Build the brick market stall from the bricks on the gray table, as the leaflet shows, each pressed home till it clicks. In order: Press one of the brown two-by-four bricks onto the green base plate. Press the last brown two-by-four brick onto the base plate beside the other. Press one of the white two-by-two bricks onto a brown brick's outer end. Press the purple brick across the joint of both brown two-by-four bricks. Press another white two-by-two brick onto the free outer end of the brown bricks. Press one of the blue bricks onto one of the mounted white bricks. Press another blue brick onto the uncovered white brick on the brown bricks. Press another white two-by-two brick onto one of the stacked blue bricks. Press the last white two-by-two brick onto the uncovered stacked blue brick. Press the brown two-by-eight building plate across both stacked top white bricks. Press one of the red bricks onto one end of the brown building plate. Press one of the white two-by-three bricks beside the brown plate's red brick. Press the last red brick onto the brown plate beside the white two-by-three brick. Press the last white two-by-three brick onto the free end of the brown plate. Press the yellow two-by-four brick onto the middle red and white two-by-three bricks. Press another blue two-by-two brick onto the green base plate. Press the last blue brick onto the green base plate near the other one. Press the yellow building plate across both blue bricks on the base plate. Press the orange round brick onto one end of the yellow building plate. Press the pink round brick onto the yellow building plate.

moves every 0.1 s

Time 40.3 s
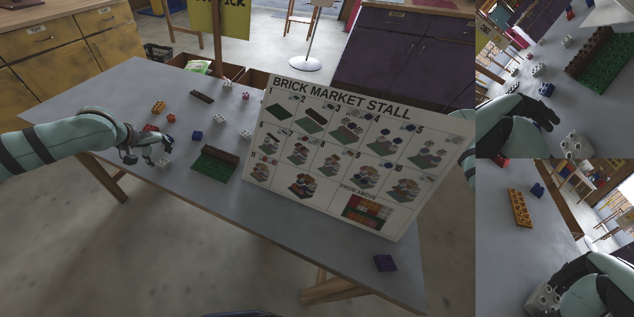C549 R629615364500600500488500599026t513519604i518557605m503558605e617576270 L443609344500600500448500414051t513493604i518429605m504429605e384553268

R510474494t503527491i499482494m500490497 L485476487500508500500
R512460493 L475469480500513500500
R511449494 L467467474500519500500
R507444496 L461475470500522500500
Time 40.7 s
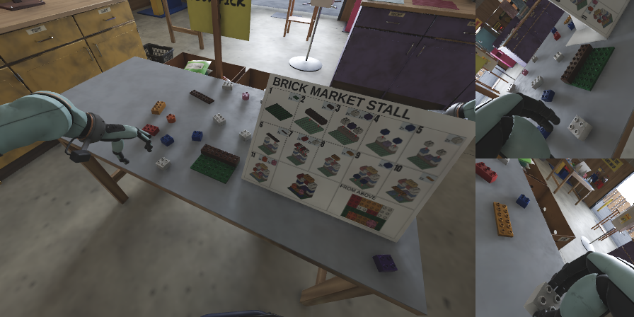C549 R634596362500600500488500599026t513519604i517557605m503557605e620569270 L431596335500600501429501429051t513493604i518429605m503429605e376546258

R503441499501500499500 L460486469499522500500
R498441502 L466492474499519499500
R495442504 L474494480499515499500
R491443506 L485496489499508500500
